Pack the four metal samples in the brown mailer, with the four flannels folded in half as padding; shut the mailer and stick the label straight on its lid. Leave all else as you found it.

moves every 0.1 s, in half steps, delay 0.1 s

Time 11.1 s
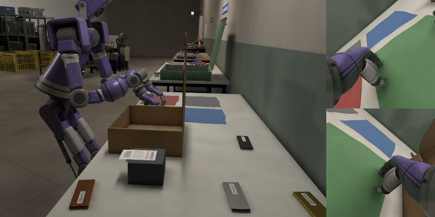C514 R486610625500600500599500490039t515520625i521574626m504574626r488573622e395580598 L491610683500600500400500510039t515480624i521426625m504426625r488427622e409579732

R498504500t500505500i500493500m500494500r500495500 Li500505500m500504500r500505500
Ri500494500m500495500r500495500 Lt500497500m500504500r500505500
Rt500505500i500493500m500494500r500495500 Lt500497500i500505500m500504500r500505500
Rt500506500i500493500m500494500r500495500 Lt500496500i500505500m500504500r500505500
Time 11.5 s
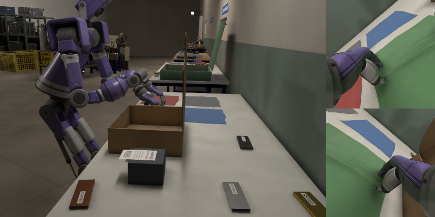C514 R486610626500600500599500490029t515523625i521568626m504568626r488568622e395580598 L491610683500600500400500510033t515477624i521430625m504430625r488432622e409579732

Ri500493500m500494500r500495500 Li500505500m500504500r500505500
Rt500506500i500493500m500494500r500495500 Lt500496500i500505500m500504500r500505500
R500502498t500506500i500493500m500494500r500495500 Lt500496500i500505500m500504500r500505500
Rt500506499i500493499m500494499r500494500 Lt500496500i500505500m500504500r500505500
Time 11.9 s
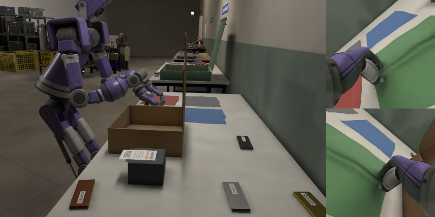C514 R486610626500600500599500490014t515530625i521558626m504559626r488561622e395580598 L491610683500600500400500510023t515474624i521436625m504436625r488439622e409579731

R500504500t500506499i500492499m500494499r500494500 Lt500495500i500505500m500504500r500505500
Rt500506500i500493499m500495500r500494500 Lt500495500i500505500m500504500r500505500
Ri500494499m500496500r500494500 L500504500t500495500i500505500m500504500r500505500
R500504500t500506499i500493498m500495500r500494500 Lt500495500i500505500m500504500r500505500
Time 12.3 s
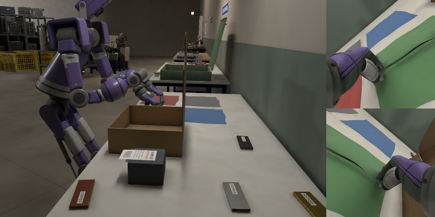C514 R486609625500600500599500490004t515534625i521553626m504553626r488554622e395580598 L491610683500600500400500510012t515468624i521442625m504441625r488445622e409579731

Rt500507499m500495500r500494500 Lt500495500i500505500m500505500r500506500
Rt500504499i500498500m500495500r500495499 Lt500495500i500505500m500505500r500506500
R500504500t501512497i499495498m500498499 Lt499494500i500506500m500505500r500505500
Rt503527490i498486494m501494496 Lt499493499i500507499m500505500
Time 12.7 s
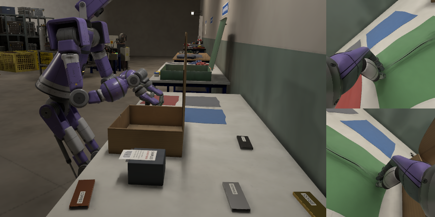C514 R486609626500600500599500490001t514535625i522551626m504550626r487547621e395580598 L491610683500600500400500510005t516466625i521445626m504446625r487452622e409579731

Rt505540480i497478489m501490493 Lt499496499i500505499m500505500
Rt507541478i497476488m501489494 Lt500497499i500502499m500506500
R500504498m500489494 L500504502t500489497i499507498m500502499
Lt502474490i498516493m500505496
